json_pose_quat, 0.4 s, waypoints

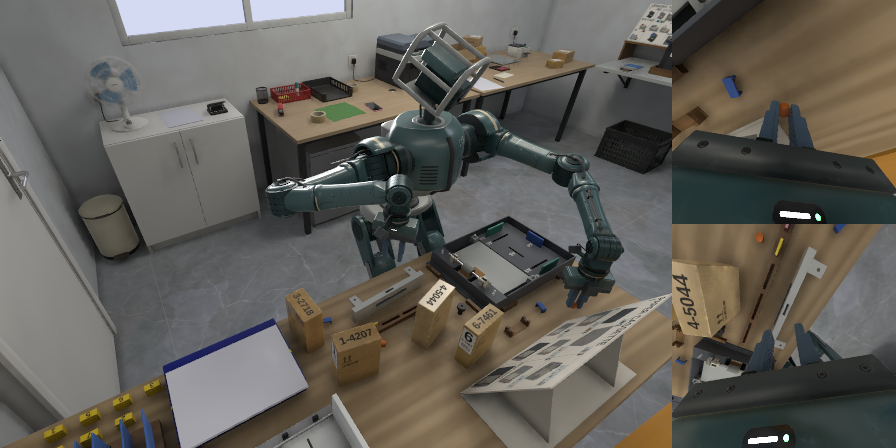R 293 -314 988, -1 0 -100, -76 -65 0, 30. L 589 128 829, 1 1 -100, 65 76 1, 15. Base. Camera 879 -807 1673, -70 38 -61, 49 87 -2
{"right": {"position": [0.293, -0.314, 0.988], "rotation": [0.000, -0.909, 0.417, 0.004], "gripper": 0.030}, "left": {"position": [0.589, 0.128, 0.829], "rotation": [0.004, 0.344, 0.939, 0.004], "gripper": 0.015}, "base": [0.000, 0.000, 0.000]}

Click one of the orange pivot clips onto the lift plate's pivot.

{"right": {"rotation": [-0.001, -0.912, 0.409, 0.003]}, "left": {"position": [0.519, 0.122, 0.858], "rotation": [0.003, 0.144, 0.990, 0.003], "gripper": 0.000}}
